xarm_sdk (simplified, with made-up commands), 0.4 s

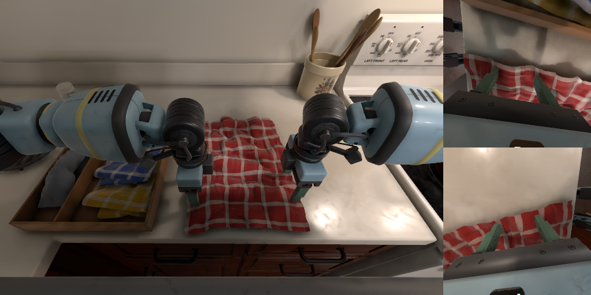R 416 -180 944, -2 0 -100, -100 0 2, 72. L 404 64 943, -1 0 -100, 100 0 -1, 73. Base. Head 0 49. Camera 159 0 1373, 66 0 -75, 0 -100 0
right.set_servo_cartesian([415.5, -179.8, 944.4, 179.1, 0.0, -90.0])
right.set_gripper_position(556)
left.set_servo_cartesian([404.0, 64.2, 942.9, -179.3, -0.3, 90.1])
left.set_gripper_position(566)
base.move(0.0, 0.0, 0.0)
head.move(0.0, 48.7)

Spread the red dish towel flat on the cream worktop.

right.set_servo_cartesian([415.5, -179.9, 925.4, 179.6, 0.0, -90.0])
right.set_gripper_position(579)
left.set_servo_cartesian([402.1, 64.1, 924.6, -179.5, -0.1, 90.0])
base.move(0.1, 0.1, 0.0)
